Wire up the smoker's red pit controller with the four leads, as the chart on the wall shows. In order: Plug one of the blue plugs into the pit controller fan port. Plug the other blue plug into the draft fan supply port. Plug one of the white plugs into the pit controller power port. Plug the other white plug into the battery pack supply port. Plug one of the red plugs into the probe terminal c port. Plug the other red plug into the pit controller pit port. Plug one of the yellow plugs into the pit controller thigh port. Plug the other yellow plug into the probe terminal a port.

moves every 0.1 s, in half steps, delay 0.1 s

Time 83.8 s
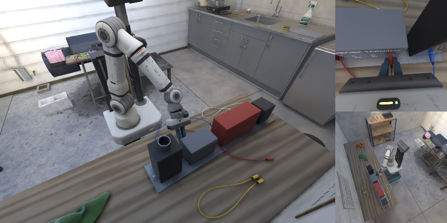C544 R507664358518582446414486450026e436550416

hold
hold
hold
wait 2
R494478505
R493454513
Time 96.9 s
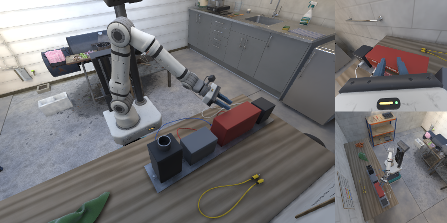C544 R568632383584539463457507410032e446552417

R512502428493476501500
R516502427494476503500
R518502426493476504500
R515506425493476507500
R515512428495476510500
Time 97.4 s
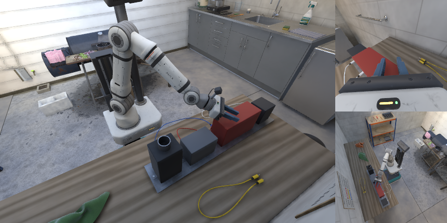C544 R571633364590539479477500403032e451555407

R513516430497476511500
R512522425497474514500
R512532420495470518500
R512542414497466523500
R513558408498464527500
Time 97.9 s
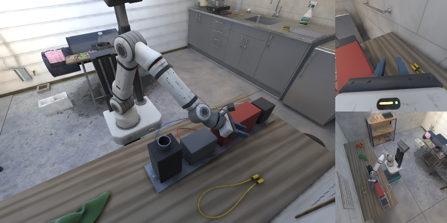C544 R575640342586551502505495400032e461562391

R510568403498462527500
R508574407499464525500
R505568418499468523500
R503552439500476517500
R504536458500484511500
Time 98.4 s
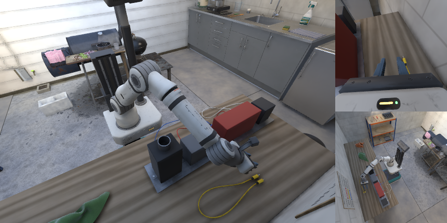C544 R577655322570567524533499406032e475583368

R502520479500492506500
R502506493
R500498500
hold
R501502501
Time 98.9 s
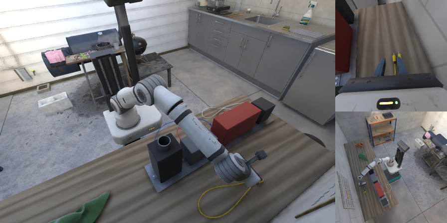C544 R577659318566569528538500408032e477588365

R510514505
R522530509
R534546512
R535554514
R524550508
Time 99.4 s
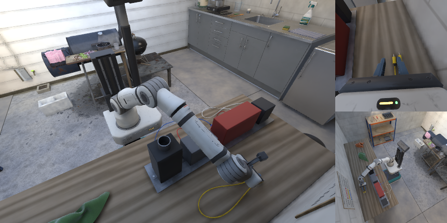C544 R582666320566569528538501408032e482593364

R511542503
R501530501
R499520501
R500518500
R500514500
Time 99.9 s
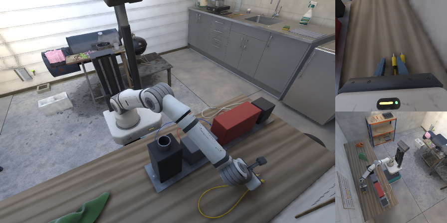C544 R584675320567569528538500408032e484597363

hold
hold
R502502493
R503500486499500501468
hold
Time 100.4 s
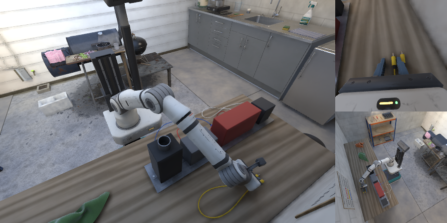C544 R584675319567569528538500408031e484598362

R500500494500500500500
hold
hold
hold
hold
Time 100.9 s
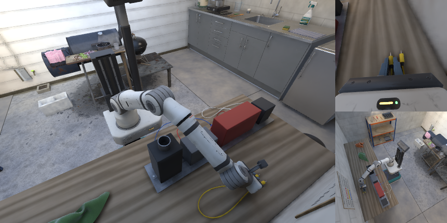C544 R585675318567569528538500408012e484598362

hold
R501476501
R500450503
R498420516499506499500
R498408535502514496500
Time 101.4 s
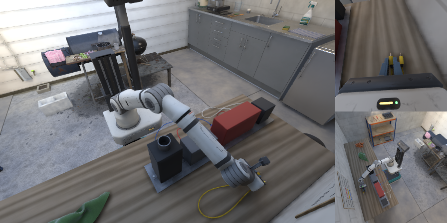C544 R585667319567569526537500407012e482593364

R497408561502524493500
R492422579502530490500
R490436592500534489500
R489444596500536489500
R487448597502538490500
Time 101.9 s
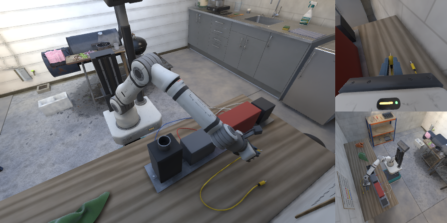C544 R583647339578562507511499401012e471570385

R485450597502538490500
R482450597503536492500
R482452597502536493500
R480452596502536496500
R476456597502536496500
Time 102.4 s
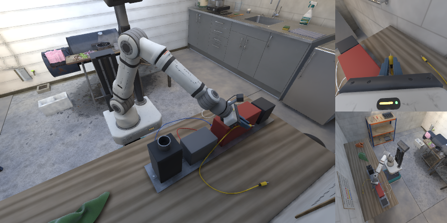C544 R579635364580557482477501403012e457556407

R468464597502534496500
R458478595502534496500
R451498591503536497500
R445516588504536502500
R443532579505536506500
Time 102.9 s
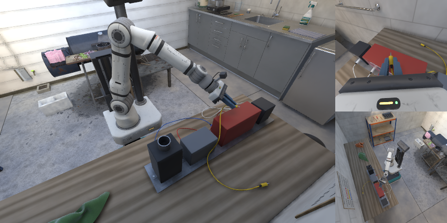C544 R568631388572556458448504415012e445552420

R443542571507536507500
R450558555507536510500
R456574541510536513500
R462590527510536513500
R466598516510534513500
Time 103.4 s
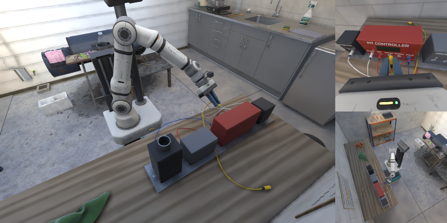C544 R554649402548565441421503438012e451554426

R474596502507530513500
R488584490505522509500
R502558479503512506500
R511532476501504501500
R509512483
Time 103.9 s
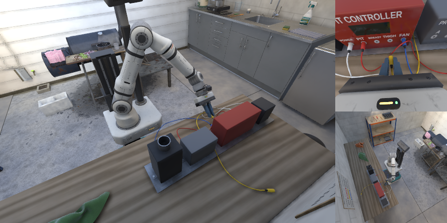C544 R553665399536570438414500450012e465559428

hold
hold
hold
hold
hold
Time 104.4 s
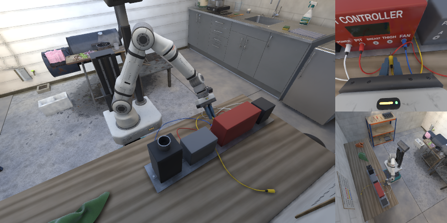C544 R553665398536569438414500450012e466559427

hold
hold
hold
hold
hold
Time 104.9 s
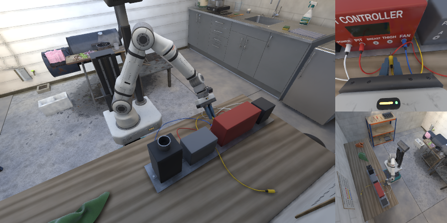C544 R553665398536569438414500450012e466559427

hold
hold
hold
hold
hold
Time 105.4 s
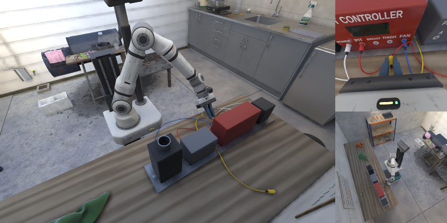C544 R553665398536569438414500450012e466559427

hold
hold
hold
R509494483501500501500
R518488469
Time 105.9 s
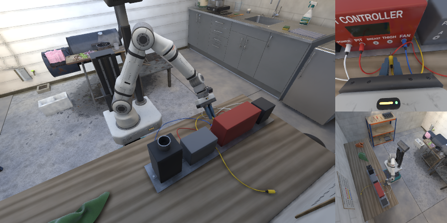C544 R554665398536570438414500450012e466559427

R519490468503500500500
R515494478
R509498483
R508500485
R510500485
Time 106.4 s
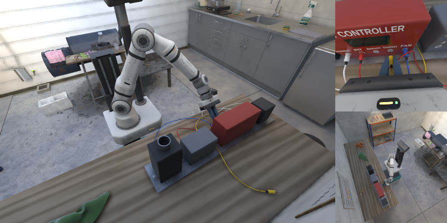C544 R558664391536571439414500450012e467560424

R512498483
R512498481
R512498481
R512498481
R512498478
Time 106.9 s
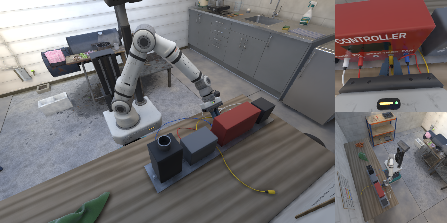C544 R559664388536571440414500449012e468561423

hold
hold
R503500492
R500500497
R499498501
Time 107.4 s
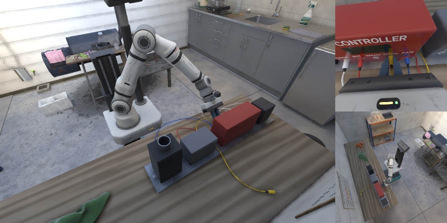C544 R560664388536571439414500449012e468561423

R496498504
hold
hold
R496498504500502500520
hold
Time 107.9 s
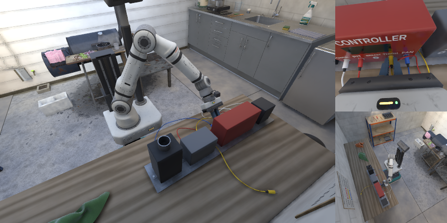C544 R560664388536570439414501450013e468561423

hold
hold
hold
hold
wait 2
R496478507
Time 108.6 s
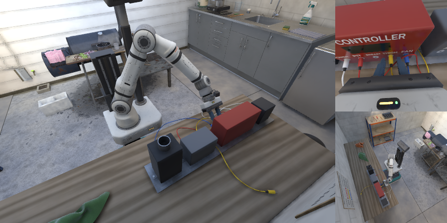C544 R559664388536570439413500450032e468560423

R492454515
R485422522501494501500
R481402521501488501500
R487392501504480502500
R499398476506474503500
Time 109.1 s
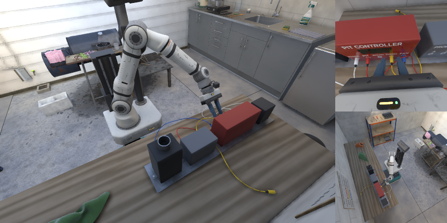C544 R556647392539571441416500445032e453554423

R519422441506468503500
R532448417506466503500
R541472404504468502500
R544490398503470500500
R545504397501470499500
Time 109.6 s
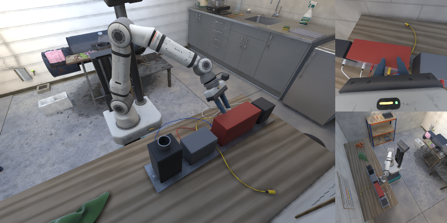C544 R563632374552575458435503424032e449553416

R544514395499472499500
R545522397496474498500
R544528398496476498500
R542534399494478497500
R541536401494478497500
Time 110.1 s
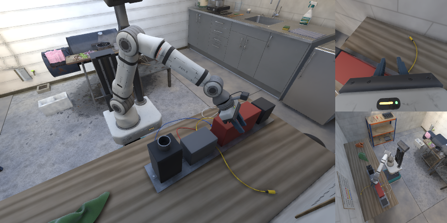C544 R574636347561574470454502411032e462560402

R540540402496476496500
R537544402495476494500
R532550403495476491500
R528552407496474490500
R524552414497474489500
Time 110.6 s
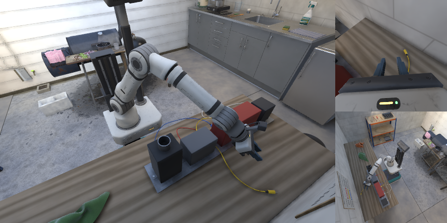C544 R583648322569569481473500404032e474573382

R518550423498476486500
R512542439496480487500
R508530456497484489500
R503516477
hold
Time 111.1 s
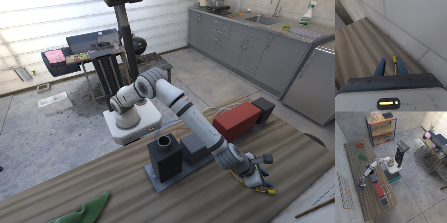C544 R586658305578562493490500400032e478586369

hold
hold
R514516498
R527532494
R537550490
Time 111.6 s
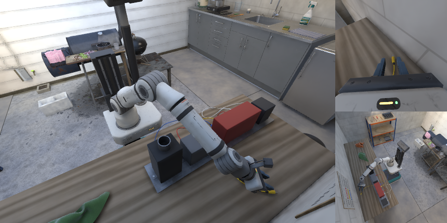C544 R589662304579561493491500400032e480589367

R539552488
R526550492
R513542496
R503530500
R501522501
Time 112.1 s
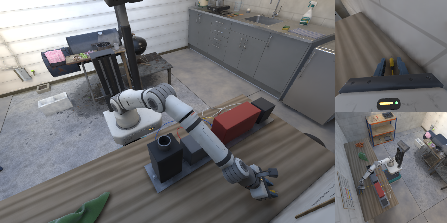C544 R594673302579562493491500400032e486598364

R500516500
R500512500
hold
hold
R497502500
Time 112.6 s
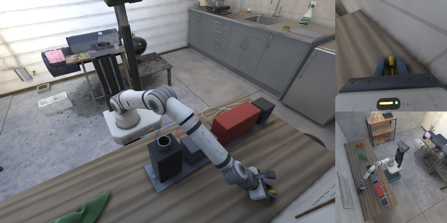C544 R595675303579561493490500400032e486599364

R497500500
R497500500500500503468
hold
R499500501500500500500
hold
hold
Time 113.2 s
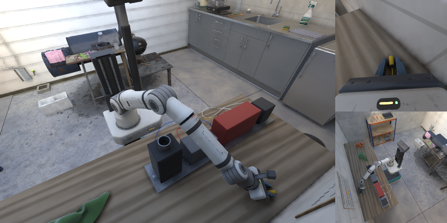C544 R594675303578562493490500400017e486599364

hold
hold
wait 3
R500478500
R499454501
R490422512499502499500
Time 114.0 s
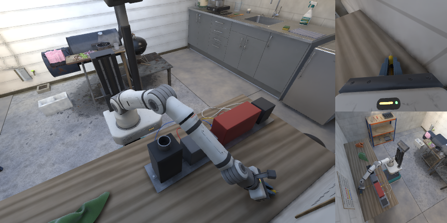C544 R594669303579561492490500400012e485597365

R478406529499508499500
R462406553497514497500
R447418572497520497500
R437434582496524498500
R435440586496524498500
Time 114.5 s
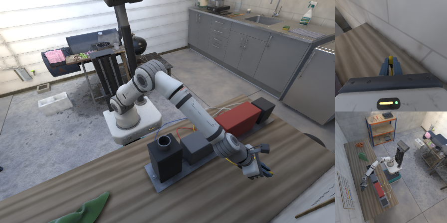C544 R584650316578559480477498403012e473574381

R432444589496524501500
R431444587496524501500
R430446589494524500500
R427450588496524498500
R424454591494524497500
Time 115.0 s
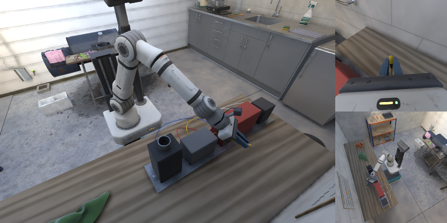C544 R566635339572558461457494410012e454556403

R418458594495526494500
R415470597495528494500
R412484597496528496500
R411512592497530500500
R410538588498530504500
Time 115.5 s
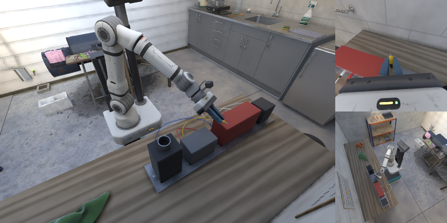C544 R545629364562553442436493424012e432549419

R414564581503530509500
R419582574504530510500
R426598562505530511500
R435608548505530511500
R453606526504526510500
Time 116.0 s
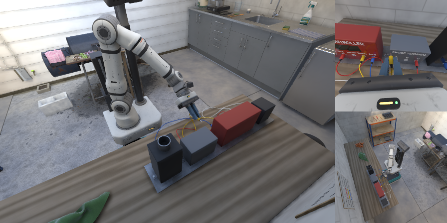C544 R524650381541559430419489443012e434550422

R472596505503520509500
R493566487
R508538479501504501500
R509514483
hold
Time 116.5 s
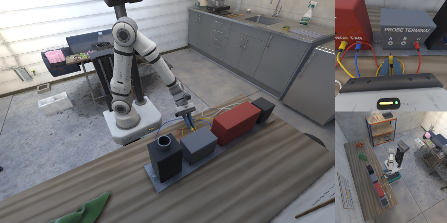C544 R522665379532561427414486450012e450553422

hold
hold
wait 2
R501498499
hold
hold
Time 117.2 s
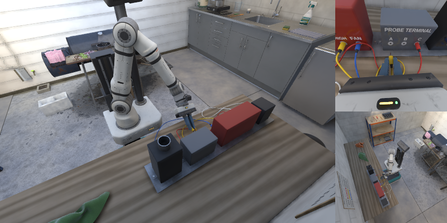C544 R522665379532561428414486450012e450553422

hold
R508494485
R516488471
R516490468
R513496476
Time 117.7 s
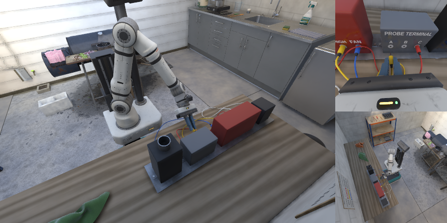C544 R524664375532561428414486450012e450553420

R510498485
R509500486
R509500483
R510500482
R512498481
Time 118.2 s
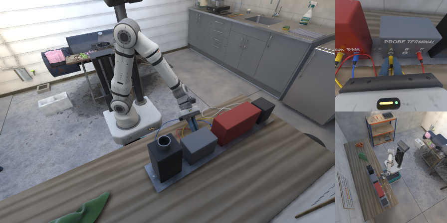C544 R527664371532561428414486450012e452554419

R513498479
R515498478
R515498475
hold
R512498481
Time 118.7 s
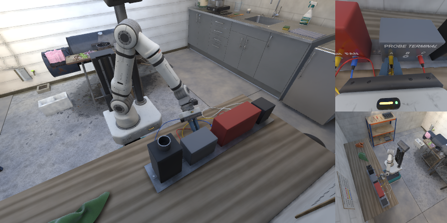C544 R528664369532562429414486450012e452554418

hold
hold
R507498490
R503498497
R500498500
R498498504
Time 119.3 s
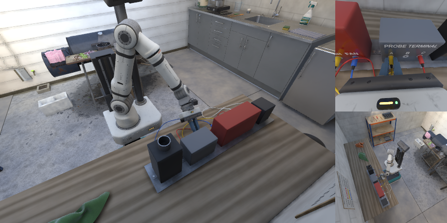C544 R528664369532562428414486450012e452554418

hold
hold
R498498504500500500520
hold
hold
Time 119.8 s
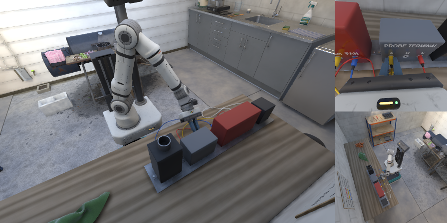C544 R528664369532561428414486450012e452554418

hold
hold
hold
R499496501500500500528
R497480506
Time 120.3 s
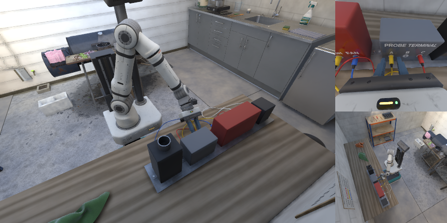C544 R528663370532561428414486450036e452554419

R493460513
R485436525
R479420533
R476414539
R475416540500502500500
